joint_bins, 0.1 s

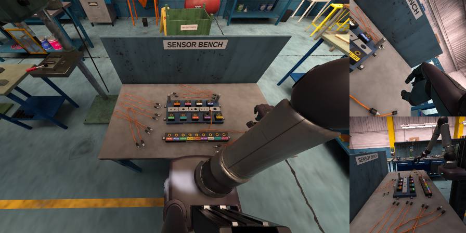R joints 52 18 -9 126 -74 -37 25, 381 -322 195, 25 -31 -92, 96 -2 27, 9, tips 15 30 124, 15 65 125, 7 43 74, -10 40 66, -22 39 60. Torso joints 751. Base. Head 0 57. Camera 10 153 763, 54 0 -84, 0 -100 0

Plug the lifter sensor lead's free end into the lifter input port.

119 139 123 130 159 126 93 25 128 128 128 128 128 128 128 128 128 128 128 128 128 128 128 128 128 128 128 128 128
